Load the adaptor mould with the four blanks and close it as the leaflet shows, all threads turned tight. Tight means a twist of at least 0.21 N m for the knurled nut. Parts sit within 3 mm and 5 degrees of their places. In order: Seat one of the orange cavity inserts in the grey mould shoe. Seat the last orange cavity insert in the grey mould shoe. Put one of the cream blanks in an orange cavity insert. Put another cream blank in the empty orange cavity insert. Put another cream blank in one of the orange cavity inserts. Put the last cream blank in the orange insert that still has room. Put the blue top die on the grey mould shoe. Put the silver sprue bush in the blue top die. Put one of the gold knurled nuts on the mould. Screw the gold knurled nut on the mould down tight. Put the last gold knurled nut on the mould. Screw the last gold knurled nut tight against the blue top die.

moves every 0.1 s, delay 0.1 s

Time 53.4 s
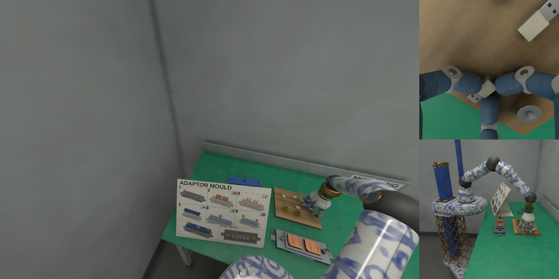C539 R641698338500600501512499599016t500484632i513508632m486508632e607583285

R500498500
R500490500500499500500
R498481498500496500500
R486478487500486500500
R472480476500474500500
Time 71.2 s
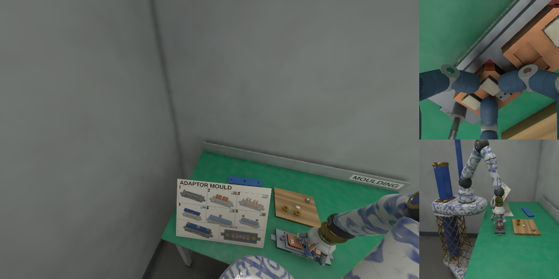C539 R614693293504600500506500600021t500482633i516509632m484509632e592555269

R501479502500503501500
R503478509500519502500t500498500i502501500m498501500e495491488
R505485519501537503500
R506492525501546502500
R506497526501548501500
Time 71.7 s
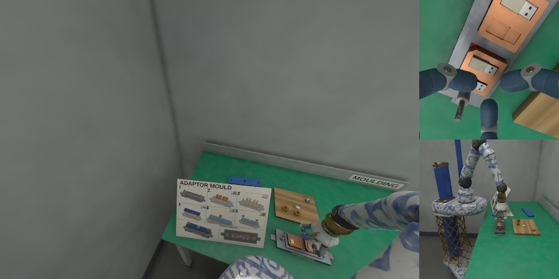C539 R615685299501600500541500591026t500479633i518510633m482510633e589551266

R506500524500548500500
R506501523500548500500
R505502522500549500500
R505502521501549500500
R505502520501549500500
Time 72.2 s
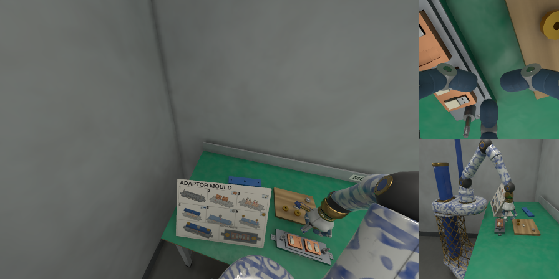C539 R618685311500600499596500526026t500479633i518510633m482510633e586555277

R505502520500548499500
R505502520500548499500
R505502521500548500500
R505502521500548500500
R505502521500548500500
